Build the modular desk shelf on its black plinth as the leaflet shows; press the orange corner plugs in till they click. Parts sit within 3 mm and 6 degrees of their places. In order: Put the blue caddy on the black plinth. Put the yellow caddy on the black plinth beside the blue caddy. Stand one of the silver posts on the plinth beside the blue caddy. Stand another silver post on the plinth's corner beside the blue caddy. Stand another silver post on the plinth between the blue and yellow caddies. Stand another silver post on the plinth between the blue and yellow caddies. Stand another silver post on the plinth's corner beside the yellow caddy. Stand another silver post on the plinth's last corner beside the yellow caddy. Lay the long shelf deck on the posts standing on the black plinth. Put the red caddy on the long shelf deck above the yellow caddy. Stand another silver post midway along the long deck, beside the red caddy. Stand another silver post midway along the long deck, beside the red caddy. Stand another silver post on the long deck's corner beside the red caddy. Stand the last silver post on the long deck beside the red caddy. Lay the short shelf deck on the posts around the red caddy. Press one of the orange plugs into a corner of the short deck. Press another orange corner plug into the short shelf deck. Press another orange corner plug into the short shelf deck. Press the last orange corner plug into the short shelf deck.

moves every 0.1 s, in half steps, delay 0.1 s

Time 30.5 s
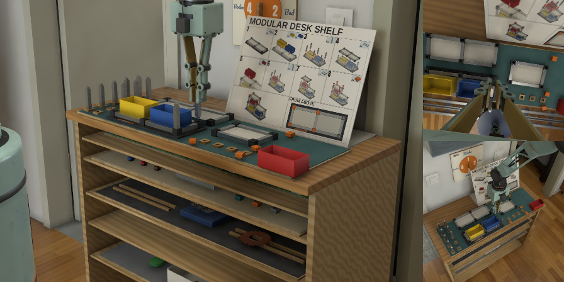C519 R490612682500600500573500432011e450435621

R500516500
R500520500
R500516500
R500508500
R500504500
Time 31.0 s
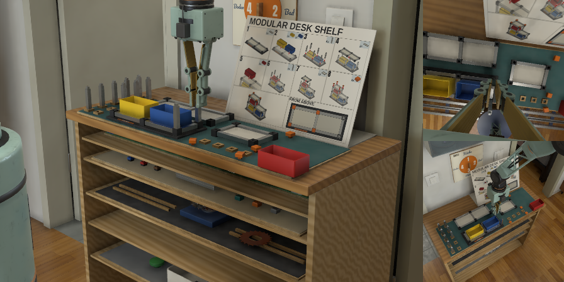C519 R490616682500600500573500431011e451437623

hold
hold
R500500500
hold
hold
hold
R500500500500500500511
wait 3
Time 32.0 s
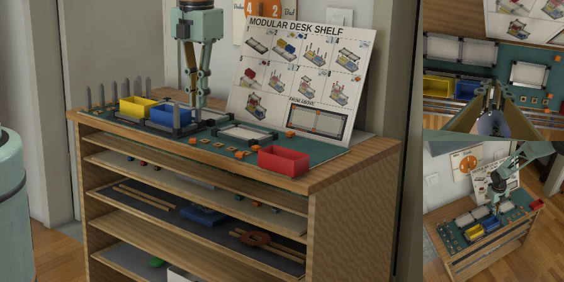C519 R490616682500600500573500431011e451437623

hold
hold
R500492500
R500472500
R495448503
R488428512
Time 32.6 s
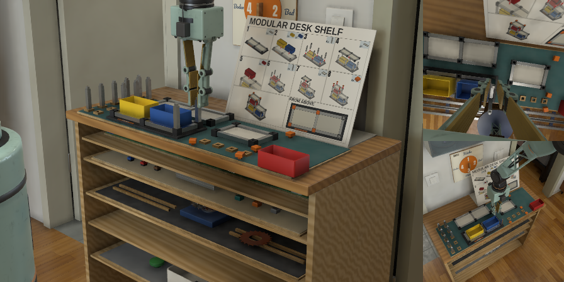C519 R490614682500600500573500431022e450435621

R472428530
R450446550
R433472569498500502497
R424492582
R422502584
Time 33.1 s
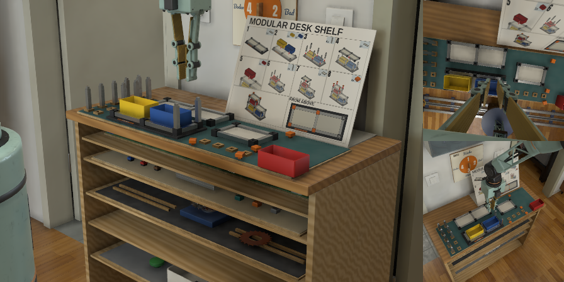C519 R480598692500600500573500431022e440429620

R422506582
R422510582
R424514584
R424518584
R424522582
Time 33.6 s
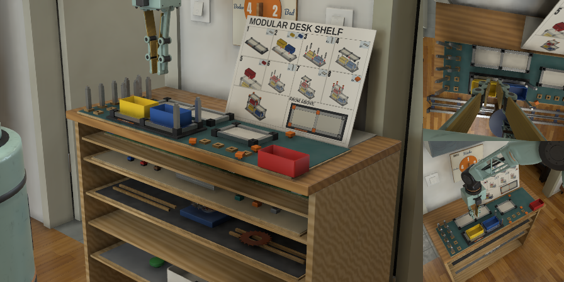C519 R460600714500600499573499431019e428436633

R424524582
R423526580
R427526576
R435526568
R450526554
